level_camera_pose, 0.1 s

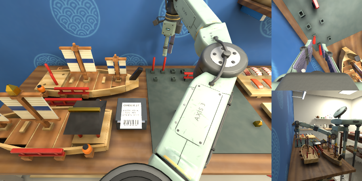R 156 335 605, -1 100 -1, -48 -2 -88, 28. Base. Head 0 46. Camera 490, 0 72 70, 100 0 0
R539584401499600499452498412028 B500500500 E500500

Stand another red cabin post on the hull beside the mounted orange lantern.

R540587403500600500450500413028
